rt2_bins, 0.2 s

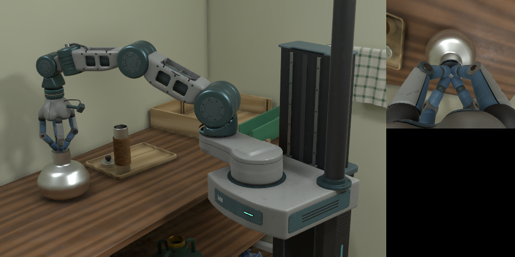R 352 -599 170, 0 0 -100, 95 -31 0, 7, tips 0 -13 156, 13 0 157, 0 13 157, -12 0 157. Base. Camera 1054 1039 813, -57 -75 -33, -79 61 -2

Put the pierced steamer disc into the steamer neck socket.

0 128 128 124 128 128 128 255 128 128 128 128 128 128 128 128 128 128 128 128 128 128 128
